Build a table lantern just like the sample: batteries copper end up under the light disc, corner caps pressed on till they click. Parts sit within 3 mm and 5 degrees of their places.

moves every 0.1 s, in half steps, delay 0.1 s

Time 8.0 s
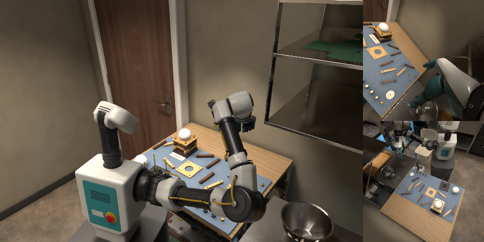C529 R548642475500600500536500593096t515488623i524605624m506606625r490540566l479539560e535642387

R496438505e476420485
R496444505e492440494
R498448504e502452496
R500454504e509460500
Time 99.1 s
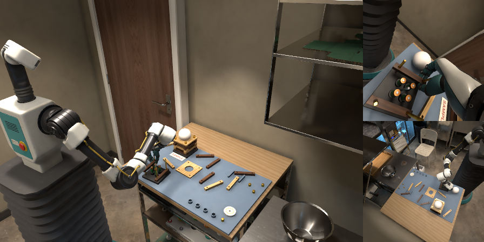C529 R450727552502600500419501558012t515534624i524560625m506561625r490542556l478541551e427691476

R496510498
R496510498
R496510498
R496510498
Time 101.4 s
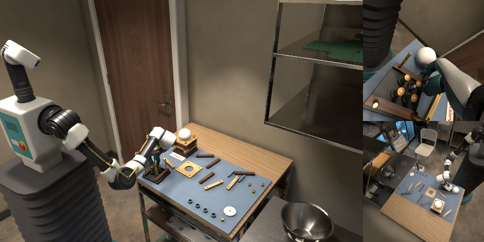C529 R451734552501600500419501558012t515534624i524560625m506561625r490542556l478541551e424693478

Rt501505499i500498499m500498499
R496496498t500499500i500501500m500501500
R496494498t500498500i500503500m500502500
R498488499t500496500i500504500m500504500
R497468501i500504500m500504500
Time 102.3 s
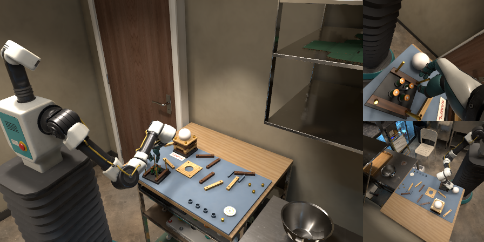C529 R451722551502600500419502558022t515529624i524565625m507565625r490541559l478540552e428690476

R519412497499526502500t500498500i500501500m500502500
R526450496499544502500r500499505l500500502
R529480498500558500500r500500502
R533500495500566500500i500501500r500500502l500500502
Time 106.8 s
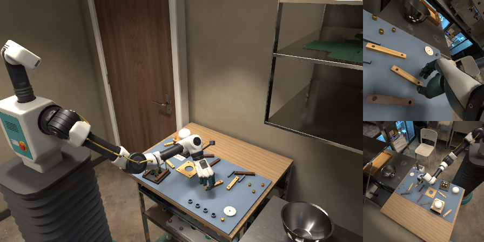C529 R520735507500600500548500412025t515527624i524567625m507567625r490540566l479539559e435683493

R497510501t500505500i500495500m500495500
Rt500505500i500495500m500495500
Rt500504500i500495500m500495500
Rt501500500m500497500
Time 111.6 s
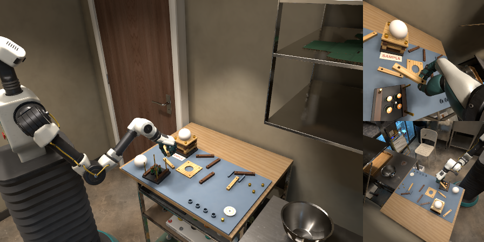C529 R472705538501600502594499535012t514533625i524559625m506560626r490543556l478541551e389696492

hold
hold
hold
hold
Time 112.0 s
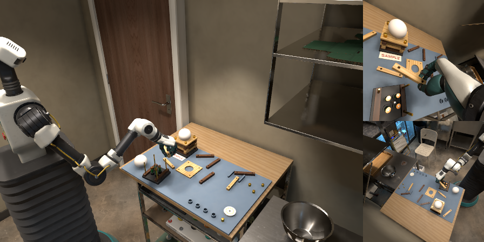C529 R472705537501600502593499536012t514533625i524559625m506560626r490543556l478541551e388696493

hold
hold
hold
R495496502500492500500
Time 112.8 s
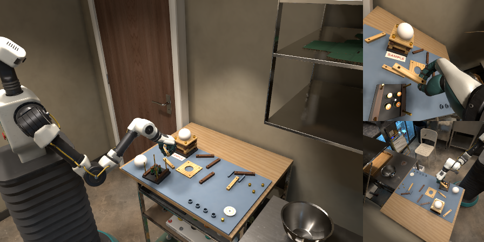C529 R471705539500600502587499550012t514533625i524559625m506560626r490543556l478541551e389695490

R483492510502446501500t502512497i499495499
R484496511502448501500
R487504510502454501500
R490520507502470501500
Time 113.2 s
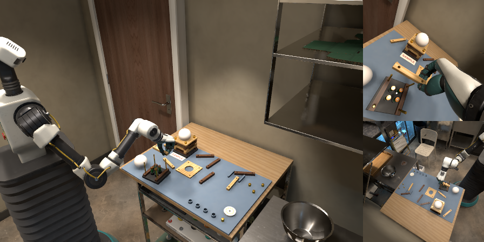C529 R468705540500600503561498579012t515533625i524560626m506560626r490543556l478541551e394692482

R494530504
R496524500
hold
hold
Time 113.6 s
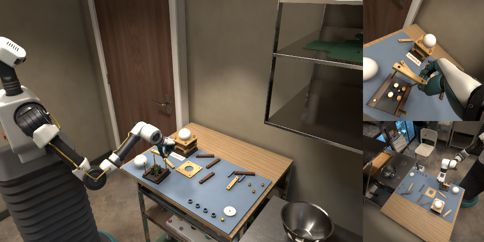C529 R467709541499600503557498582012t515533625i524560626m506560626r490543556l478541551e393692481

hold
R497498501498500499500
R497502501496500498500
R497506503494498499500
R497506503494498499500
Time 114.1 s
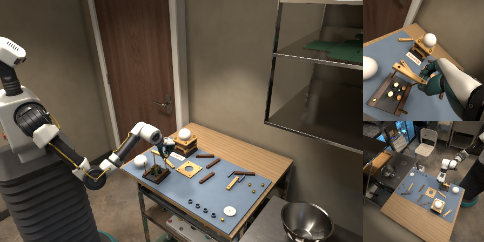C529 R467710541499600502557499582012t515533625i524560626m506560626r490543556l478541551e393693481

R497506503
R497506501
R497508501t500511496i499494498
R497510501
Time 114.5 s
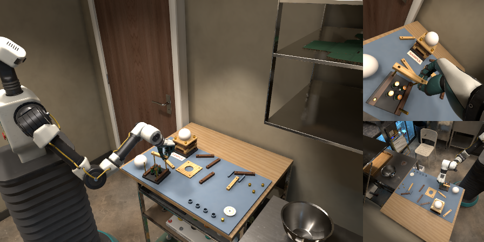C529 R467712541499600499556501583012t515534625i524560626m506560626r490543556l478541551e392693483

R497510501
R496510500
R496510500
R497510501
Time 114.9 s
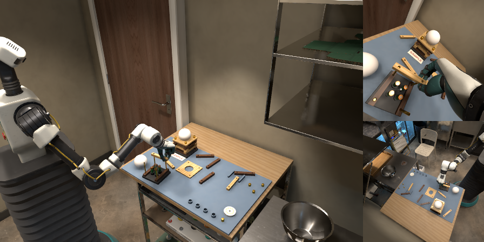C529 R467715541499600499556501583012t514533624i524560626m506560626r490543556l478541551e391694483

R497510501
R497508501
R496510500
R497508501
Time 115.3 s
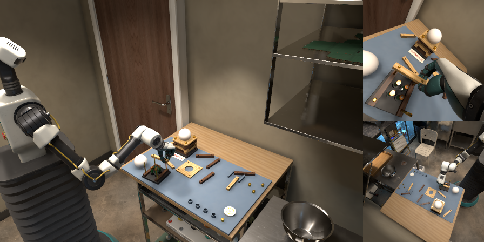C529 R467717541499600499556501583012t514533624i524560626m506560626r490543556l478541551e390695483

R497510501
R497508501
R497510501
R497508501
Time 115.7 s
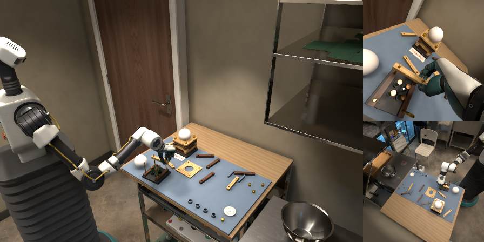C529 R467720541499600500556501583012t514533624i524560626m506560626r490543556l478541551e389695484

R497508501
R497508501
R497510501
R498510499
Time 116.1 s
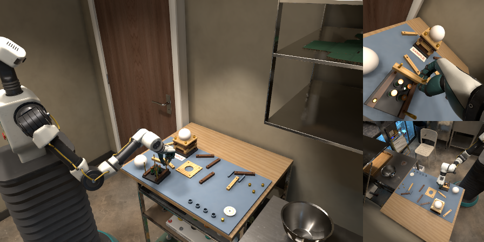C529 R467722541499600500556501583012t514533624i524560626m506560626r490543556l478541551e388696484

R498510499
R497510501
R497510501
R497510501
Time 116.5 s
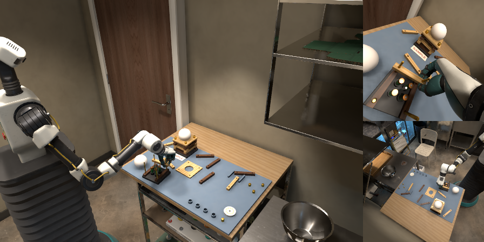C529 R467725541499600499556501583012t514533624i524560626m506560626r490543556l478541551e388696484

R497510501
R497508501
R497508501
R497508501
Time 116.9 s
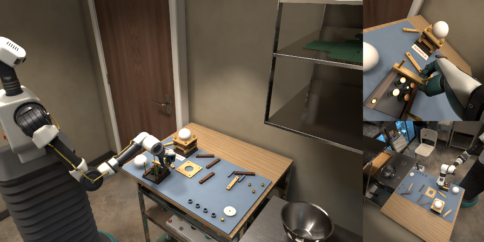C529 R467727541499600499556501583012t514533624i524560626m506560626r490543556l478541551e387697484

R497510501
R497508501
R498508499501500503500
R498506499503500503500
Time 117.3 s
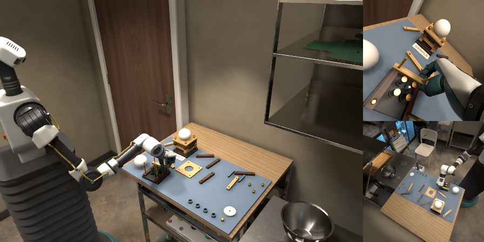C529 R467730541499600500556501583012t514533624i524560626m506560626r490543556l478541551e386697484

R500504500503500503500
hold
hold
hold
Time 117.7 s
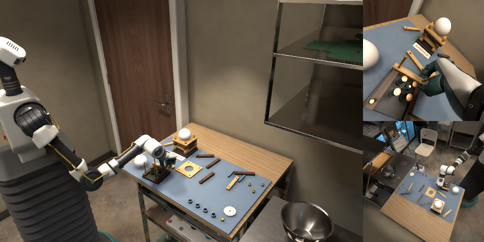C529 R467731541497600501556501583012t514533624i524560626m506560626r490543556l478541551e387696484

Rt500505499i499497499m500497499
Rt500499500i500499500m500499500
R499494502t500498500i500502500m500502500
R497488501t500496500i500505500m500505500
R497470501t500496500i500505500m500505500
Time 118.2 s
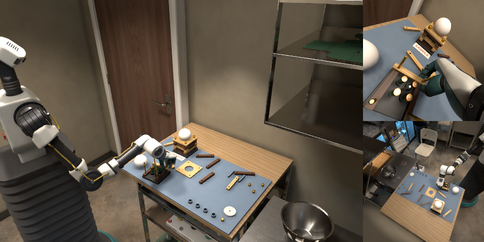C529 R467731541497600501556501583015t514531625i524561626m506561626r490543556l478541551e387696484

R498446499i500504500m500504500
R499410502t501499500r500498504l500499502
R498388504500502500500t501499500i500502500m500502500l501498505
R506398516498514499500r500498507l500499504
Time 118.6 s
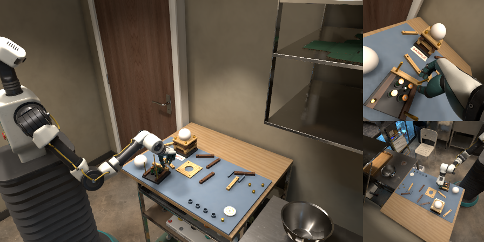C529 R467722541497600501556501583023t514527625i524565626m506566626r490543556l478541552e389695483

R515436531498528499500r500500504
R528496552498544499500r500500502l500500502
R532544560497554497500r500500502
R526576551497544497500r500500502
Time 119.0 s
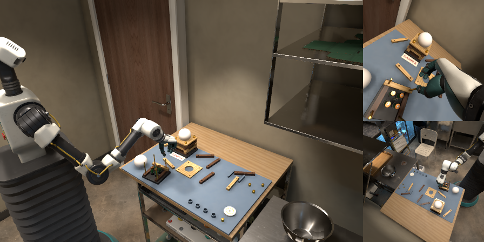C529 R471709546498600501569501572025t515527625i524567626m506567626r490541562l478540556e392693493

R514584532497528497500r500500502l500500502
R505578513499514497500r500500502
R499564502
R498536499r500499501l501500501
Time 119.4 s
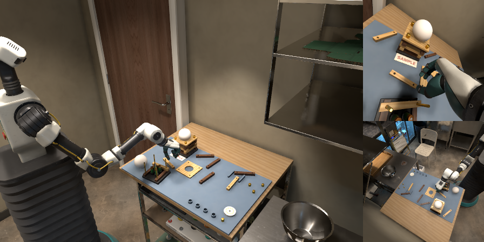C529 R475724554499600500583501555025t515527625i524567626m506567626r490541565l478540558e387695505

hold
hold
hold
hold
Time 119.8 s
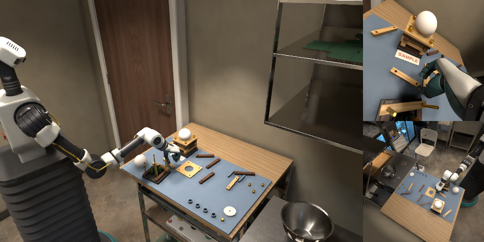C529 R475729554500600500584500555025t515527625i524567626m506567626r490540566l479540559e386696505

R496512498
R496528498
R496542498
R498540499501500498500t500506500i500493500m500494500
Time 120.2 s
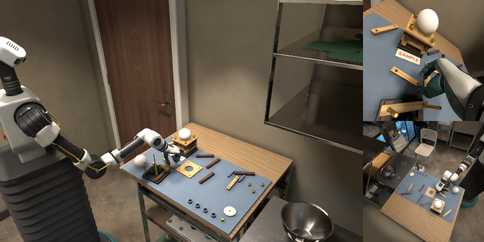C529 R475732553500600500584500555025t515527625i524567626m506567626r490540566l479540559e385696504

R496528498
R496510500i500493499m500494499
R497500501t500505499i500493499m500494499
Rt500501500i500498500m500494500
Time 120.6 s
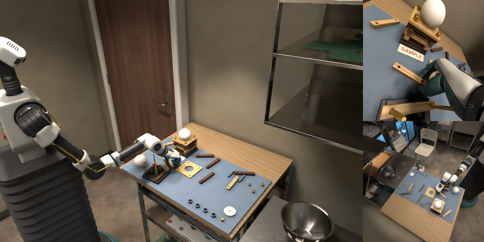C529 R475738553500600500584500555015t515532625i524561626m506561626r490540566l479540559e384697504

Rt501503499i500499499m500499499
Rt501508497i499497498m500498498r500500499l500500499
Rt501513496i499495498m500497497r500500497l500500497
R497486501
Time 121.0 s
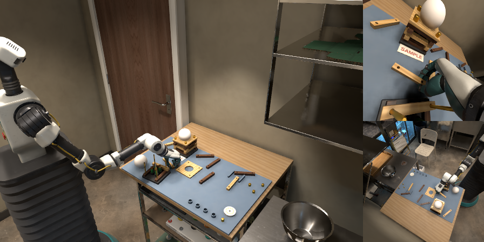C529 R475738553500600500584500555013t515531625i524559625m506560625r490540566l479540559e384697504

R499466502r500500497
R499436502t501510497r500500497l501501498
R499406502m499495498l501501498
R492386494500496500500r500500497l501501498
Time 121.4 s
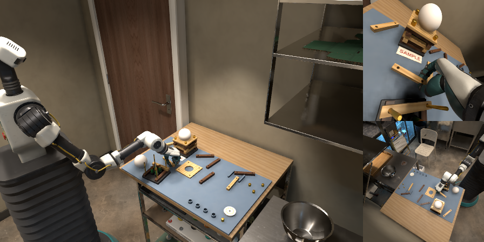C529 R475733553500600500584500555012t515533624i524560625m507560625r490540562l479540556e385696504

R485378480500492500500r500500497l500500498
R471394457500484500500
R455420428502474501500r500501498l500500498
R442446409502466501500
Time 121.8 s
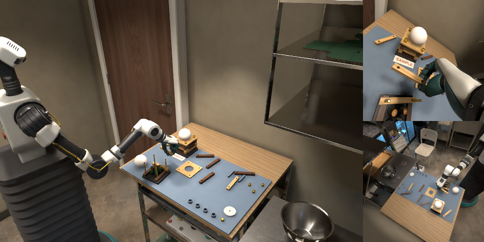C529 R473711550501600501581499559012t515533624i524560625m506560625r490540559l479541553e389695501

R437460404501464503500
R438468412501466503500r499501499l500501499
R446490424501470503500
R455512439501474503500
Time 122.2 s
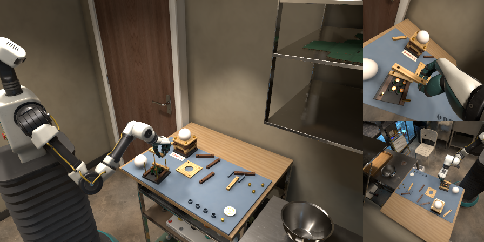C529 R461703531501600502564498577012t515533624i524560625m506560625r490541557l479541552e391688461

R471530466503484503500i499494498r500501499
R486536487
R497526501
hold
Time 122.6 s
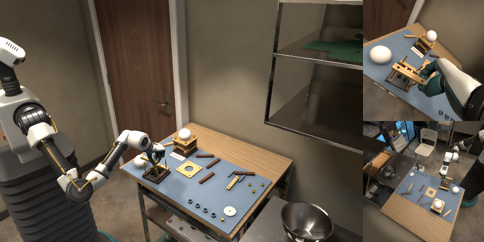C529 R456707524499600503557498582012t515533624i524559625m506560625r490542556l478542551e389683449

R499500502
hold
R497498501
R499500502498500499500
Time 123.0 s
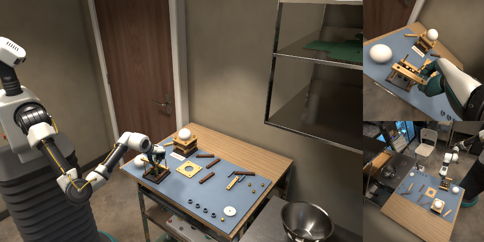C529 R456709524499600503557498582012t515533624i524559625m506560625r490542556l478542551e389683449

R498502504496502498500
R498506504496504498500
R498506504496504498500
R498508504497504497500
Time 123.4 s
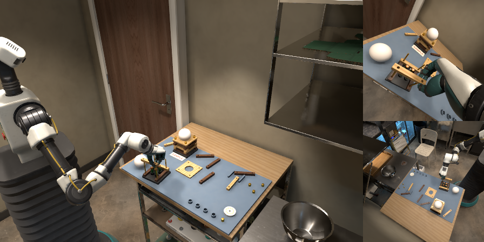C529 R456710524500600501558499582012t515533624i524559625m506560625r490542556l478542551e388685451

R499508502
R497508501
R497508501
R497510501
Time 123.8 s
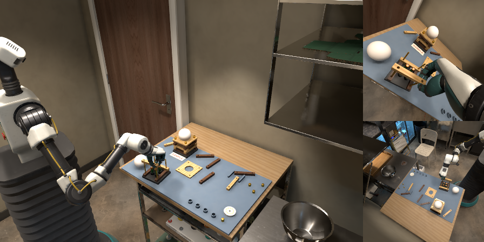C529 R456712524501600500559499581012t515533624i524559625m506560625r490542556l478542551e386688453

R499510502
R498510504
R497510503
R497510503
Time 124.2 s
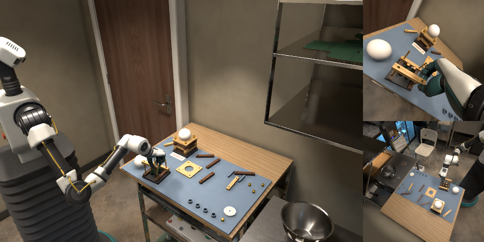C529 R456715524501600500559499581012t515533624i524559625m506560625r490542556l478542551e385689453

R497510501
R499510502
R499510502
R499508502
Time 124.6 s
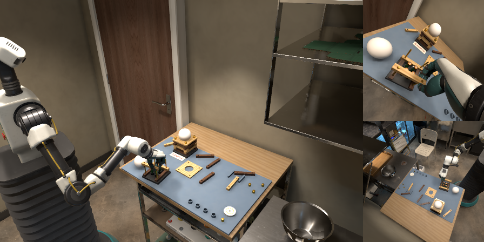C529 R456717524501600500559499581012t515533624i524559625m506560625r490542556l478542551e384690454

R497508501
R497510501
R499510502
R499510502
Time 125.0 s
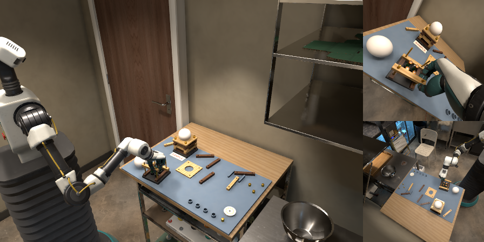C529 R456719524501600500559499581012t515533624i524559625m506560625r490542556l478542551e383691455

R499508502
R499510502
R499508502
R497508501
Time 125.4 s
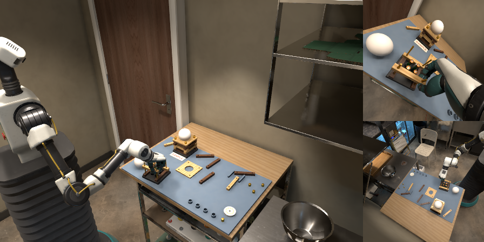C529 R456722524501600500559499581012t515533624i524559625m506560625r490542556l478542551e382692456

R497508501
R497510501
R499510502
R499510502
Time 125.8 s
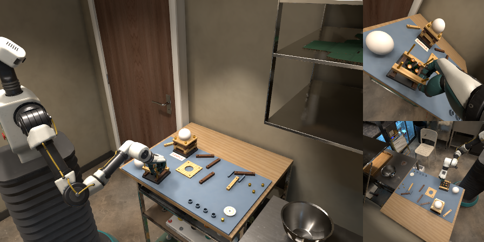C529 R456724524501600500559499581012t515533624i524559625m506560625r490542556l478542551e380693456

R499510502
R499510502
R497510501
R497508501
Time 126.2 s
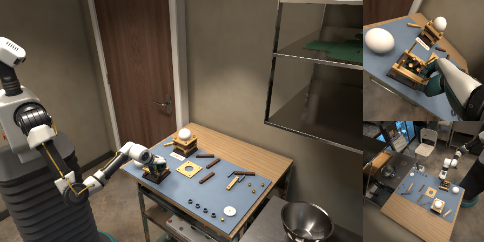C529 R456727524501600500559499581012t515533624i524559625m506560625r490542556l478542551e380694457

R497510501
R499508502
R499508502499500502500
R499506502501500503500
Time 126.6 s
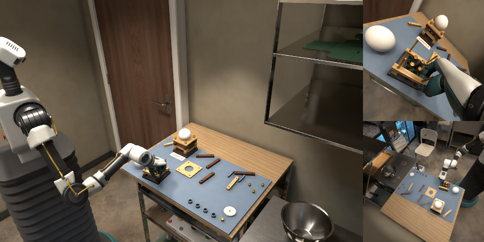C529 R456729524501600500559499581012t515533624i524559625m506560625r490542556l478542551e379695458

R499508502503500503500
hold
hold
hold
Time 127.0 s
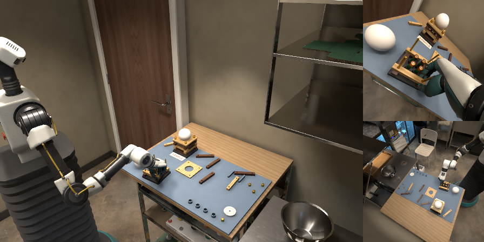C529 R456731524499600501559499581012t515533624i524559625m506560625r490542556l478542551e379694458

Rt501506498i499495498m500497499
R500496500t500502500i500499500m500499500
R500494500t500499500i500502500m500501500
R499490502t500497500i500504500m500504500
